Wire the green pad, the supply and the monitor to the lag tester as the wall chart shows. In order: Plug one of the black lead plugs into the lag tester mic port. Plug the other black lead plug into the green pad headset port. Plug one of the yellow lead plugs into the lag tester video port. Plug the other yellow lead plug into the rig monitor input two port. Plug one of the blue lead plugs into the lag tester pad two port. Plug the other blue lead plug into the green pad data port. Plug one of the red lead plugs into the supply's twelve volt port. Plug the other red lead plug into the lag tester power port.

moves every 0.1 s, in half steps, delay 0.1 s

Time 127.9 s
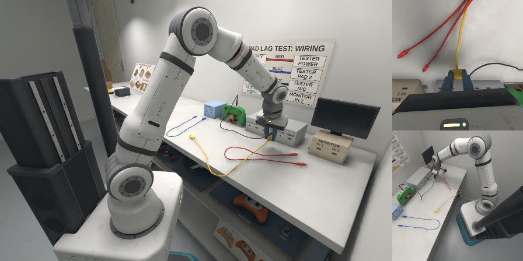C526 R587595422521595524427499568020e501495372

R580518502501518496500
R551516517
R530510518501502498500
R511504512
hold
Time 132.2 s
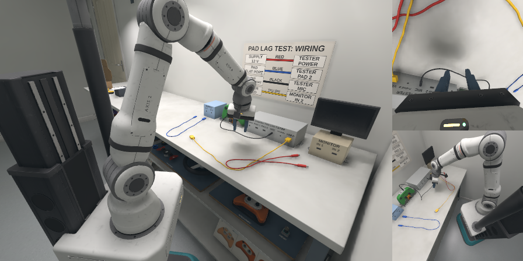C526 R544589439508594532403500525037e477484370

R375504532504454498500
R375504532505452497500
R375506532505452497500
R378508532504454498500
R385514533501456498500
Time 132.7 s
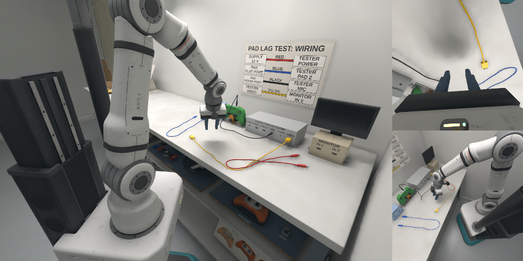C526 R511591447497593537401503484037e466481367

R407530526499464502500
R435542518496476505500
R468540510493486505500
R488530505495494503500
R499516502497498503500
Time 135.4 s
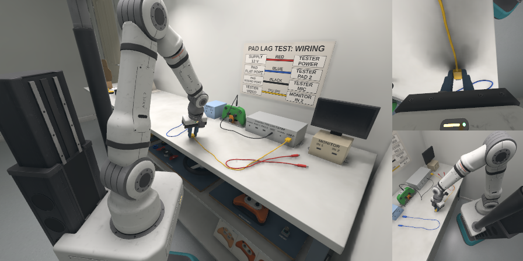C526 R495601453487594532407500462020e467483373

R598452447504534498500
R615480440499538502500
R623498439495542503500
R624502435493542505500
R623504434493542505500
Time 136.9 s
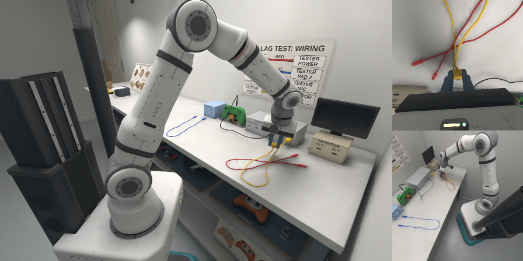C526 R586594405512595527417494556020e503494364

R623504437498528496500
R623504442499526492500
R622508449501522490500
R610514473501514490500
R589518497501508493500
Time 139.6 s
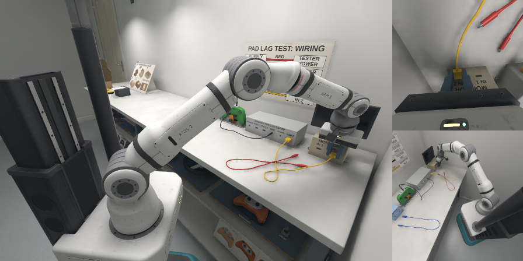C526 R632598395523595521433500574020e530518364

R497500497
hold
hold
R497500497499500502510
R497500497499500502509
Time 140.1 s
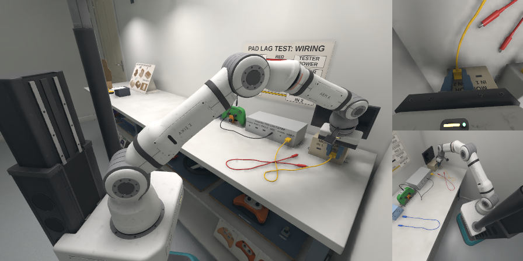C526 R632598395525594523433500574020e529517364

hold
hold
hold
hold
R491478495
R478456495
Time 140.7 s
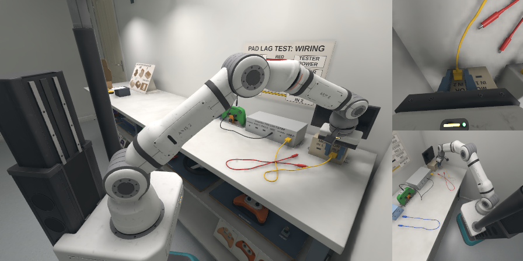C526 R631598394525594522433500574029e529516364

R441444507500500503500
R404452529499498507503
R382470546497496510500
R375486556495496512500
R373498559494496513500
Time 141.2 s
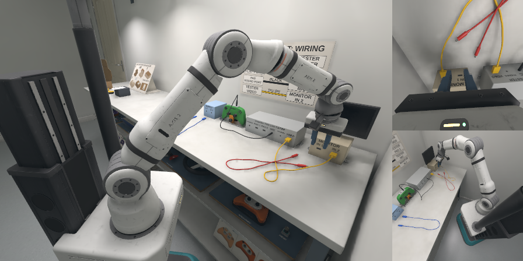C526 R611587400520596521432498573032e512500365

R373498559494496513500
R373498559494496510500
R374500561492494509500
R373500562493494508500
R374498561495494506500
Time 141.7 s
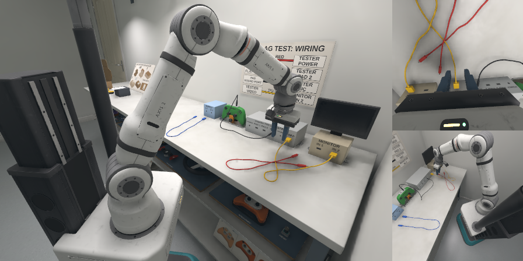C526 R578587416511598516429496571032e494490370

R376498559493492505500
R376498559493490502500
R374500561494490500500
R374498561496488502500
R376498562497488500500
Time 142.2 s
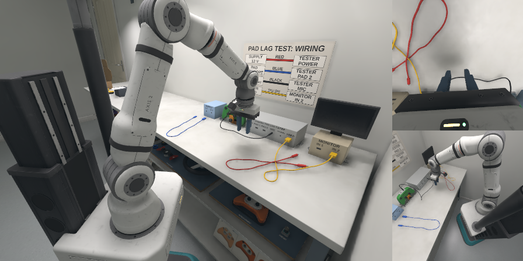C526 R545587432509599512424499566032e477485371

R382500567498486499500
R396502585500486497500
R414504603501486496500
R443506622505490494500
R463508632508494494500
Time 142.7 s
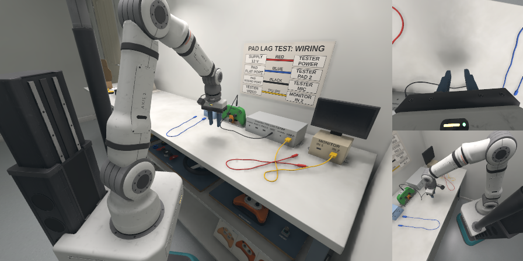C526 R518587453510599512417502556032e470485379

R481510639511498493500
R488510640511500493500
R490508641514500493500
R491510643516500493500
R491514640516500493500
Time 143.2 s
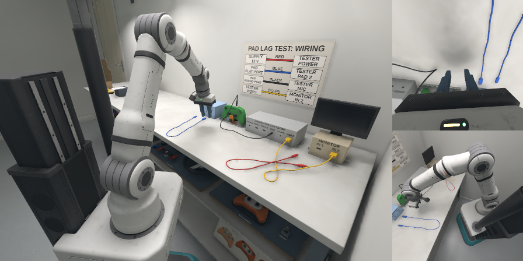C526 R513589489516596521417502555032e472496400

R492518633515502495500
R494532611511502496500
R496544581
R499544544
R503534515500502500500
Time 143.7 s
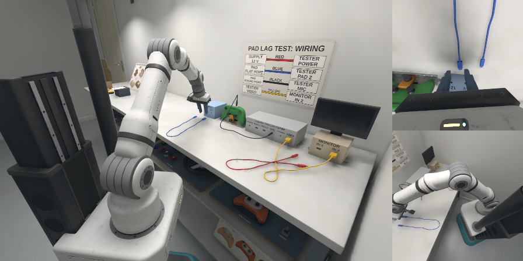C526 R511597516519594528417500556032e473509417

R503518503
hold
hold
R501498498
hold
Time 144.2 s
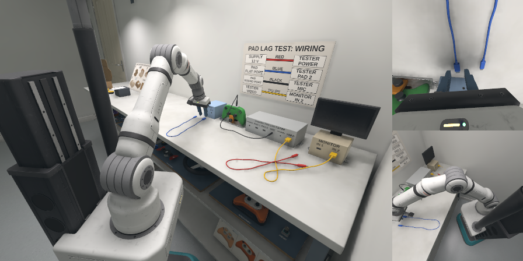C526 R511600517520594528418500557032e474511418

hold
hold
R503498500
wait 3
R499518502500498500500
R500534503
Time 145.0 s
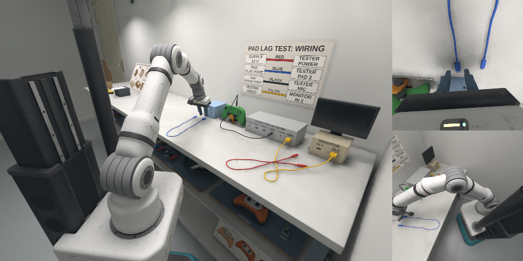C526 R511600517520594528418500557032e474511418

R502538501
R501528498
hold
hold
hold
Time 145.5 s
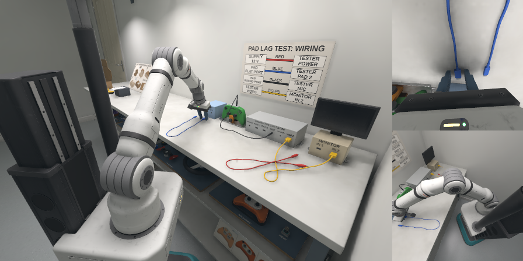C526 R512606517519594529417500556032e475513420

R500504500499500502468
hold
hold
hold
hold
hold
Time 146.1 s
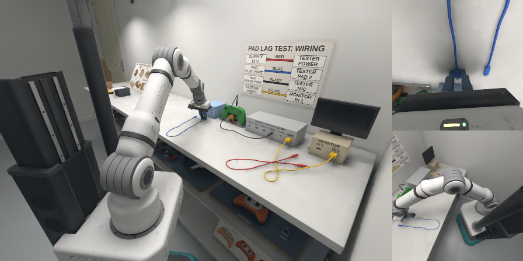C526 R512606517519594528417500556015e475513420

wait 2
R497484500
R498460496
R503430469503498500500
R506418434
R508436399499500502500
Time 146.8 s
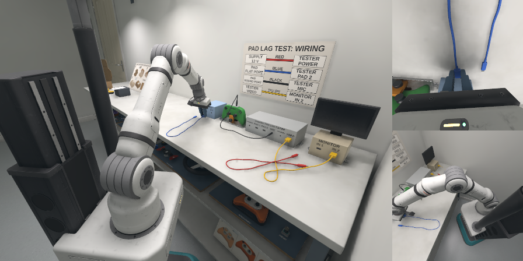C526 R512597513519594529417499556015e474505412

R509464379493500502500
R513482369489502504500
R512486366489502504500
R510490366490502505500
R511490367493502505500
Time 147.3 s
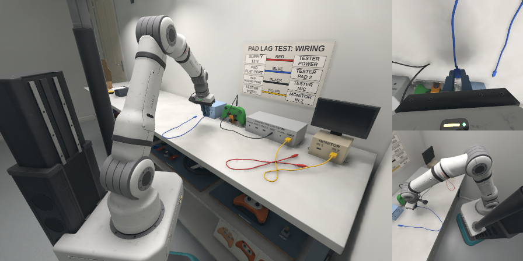C526 R515589481517596524417501556015e471489389

R517490367493504505500
R527492370495508503500
R554498385496512502500
R584504408499516502500
R610512442500518500500
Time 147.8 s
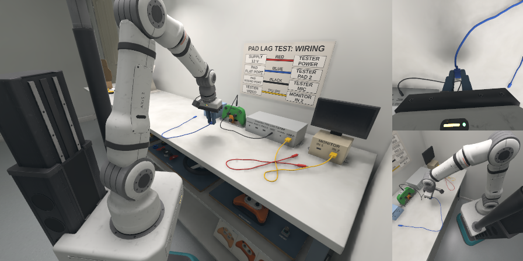C526 R523587449516597520421500562015e470483371

R627518469501516498500
R634520485503514497500
R634522491504514495500
R633522495505512494500
R628522504507510492500
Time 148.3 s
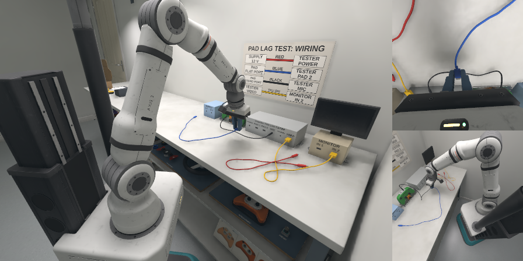C526 R556592442519596520430499572015e486489378

R610524516504506493500
R585524523502502494500
R556518527
R531512522503500497500
R512506513
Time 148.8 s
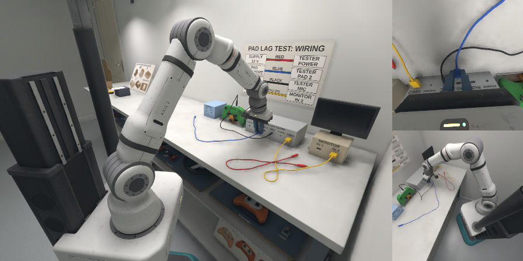C526 R578597446524595522433500574015e499498384

hold
hold
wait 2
R505498504
R511498509
R512500510
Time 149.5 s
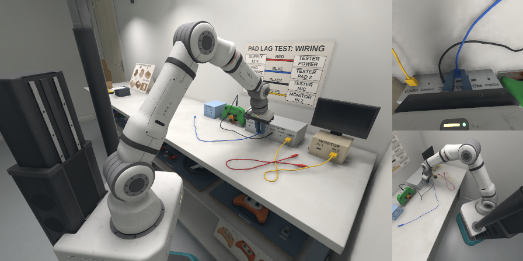C526 R580597448524594523433500574015e500499385

R511502509
R512500510
R514498515
R518498518
R523498522
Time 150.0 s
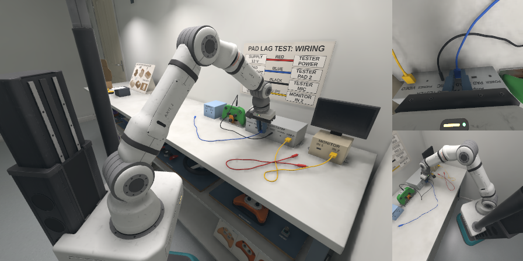C526 R582597450523595521433500574015e503501387

hold
R518498516
hold
hold
R508500507
R500500500
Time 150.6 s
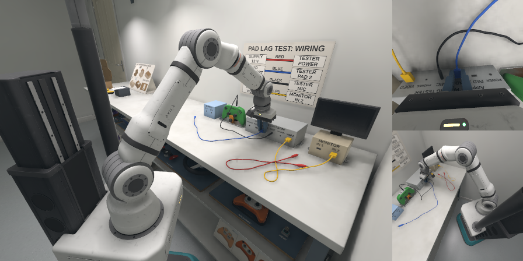C526 R582597451522595521433500574015e503502388

R497500497
hold
hold
R498498496499500502510
R498498496499500502509
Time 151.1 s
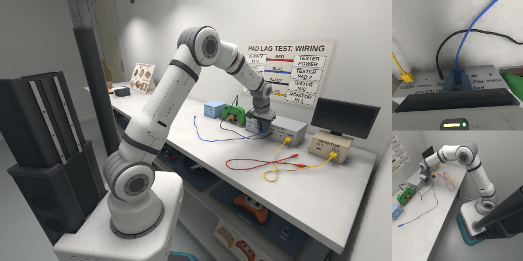C526 R582598451525594523433500574015e502501387

hold
hold
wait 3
R499500502
hold
hold
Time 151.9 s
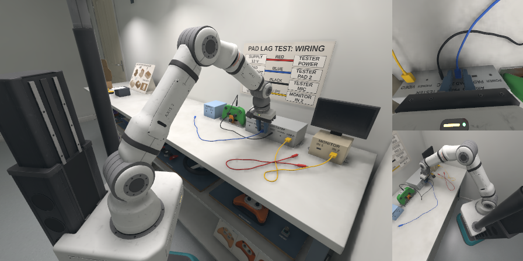C526 R582597450524594522433500574024e502501387

hold
R493482496
R479462490
R444448486500496500500
R408450484499492502504
